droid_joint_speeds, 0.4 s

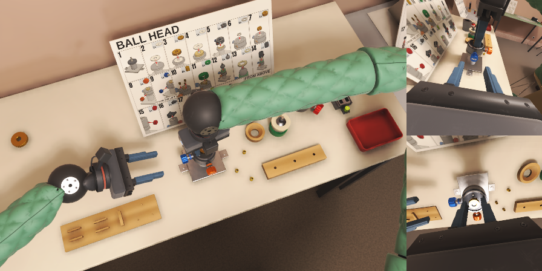R joints 106 30 -94 121 103 -87 80, 588 18 111, 0 0 -100, 17 -99 0, 30. L joints 96 73 -101 132 145 -30 117, 578 148 108, 8 -94 -34, -100 -8 0, 45. Torso joints 464. Camera 295 99 950, 36 -10 -93, -26 -97 0

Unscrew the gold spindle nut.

[0.06, 0.00, -0.06, 0.00, 0.03, 0.05, 0.91, 0.92, 0.00, 0.00, 0.00, 0.00, 0.00, 0.00, 0.00, 0.59, 0.000]
